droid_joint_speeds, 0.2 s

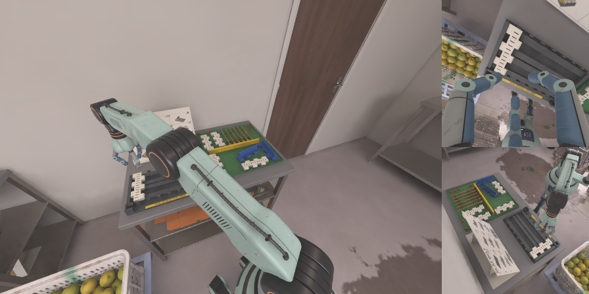R joints -12 50 37 -1 83 125, 645 149 1019, 2 3 -100, -38 -92 -3, 52, tips 0 -34 147, 29 17 146, -29 17 146. Torso joints 258. Base. Head -41 41. Camera 36 157 1514, 56 -50 -66, -66 -75 0

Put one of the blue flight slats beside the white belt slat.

[-0.01, 0.02, -0.04, -0.01, 0.02, 0.01, 0.64, 0.000, 0.000, 0.000, 0.000, 0.000, 0.000, 0.000, 0.000, 0.000, 0.000, 0.080, -0.107, -0.23, 0.00, 0.00]
